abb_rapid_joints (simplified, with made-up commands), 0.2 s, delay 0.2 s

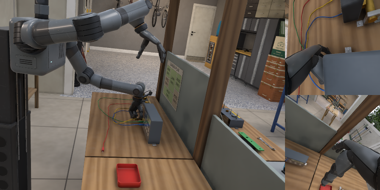R joints 95 44 -62 86 -111 88 -119, 585 22 511, 0 0 -100, 100 0 0, 96, tips 17 -13 122, 29 106 123, 6 107 125, -18 107 121. L joints 18 20 -9 72 22 -90 140, 563 330 40, 37 -43 -82, 58 -59 57, 12, tips 15 -27 107, 26 -67 109, 6 -44 69, -13 -42 60. Torso joints 868. Base. Camera 592 -1207 705, -2 95 -30, 99 6 13
T_ROB_R: MoveAbsJ [95.1,44.2,-61.7,86.5,-111.4,88.0,-119.2], v10, fine, tool0;
T_ROB_R: g_MoveTo 96.0;
T_ROB_R: Set_thumb [16.8,-12.7,121.9];
T_ROB_R: Set_index [29.1,106.0,123.5];
T_ROB_R: Set_middle [5.6,107.0,124.6];
T_ROB_R: Set_ring [-18.0,106.8,121.1];
T_ROB_L: MoveAbsJ [18.0,19.7,-8.6,72.3,21.7,-90.5,140.2], v10, fine, tool0;
T_ROB_L: g_MoveTo 11.7;
T_ROB_L: Set_thumb [15.4,-27.4,107.4];
T_ROB_L: Set_index [25.8,-66.7,108.9];
T_ROB_L: Set_middle [5.6,-44.5,68.5];
T_ROB_L: Set_ring [-13.4,-41.5,60.3];
Set_torso [868.5];
Set_base [0.0,0.0,0.0];

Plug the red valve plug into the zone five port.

T_ROB_R: MoveAbsJ [95.1,44.3,-61.7,86.7,-111.4,88.0,-119.1], v10, fine, tool0;
T_ROB_L: MoveAbsJ [15.2,19.6,-8.5,78.7,20.6,-94.0,140.7], v150, fine, tool0;
T_ROB_L: g_MoveTo 13.2;
T_ROB_L: Set_thumb [17.5,-25.2,107.1];
T_ROB_L: Set_index [25.8,-67.6,108.8];
T_ROB_L: Set_middle [5.6,-44.5,73.5];
T_ROB_L: Set_ring [-13.3,-40.3,66.5];
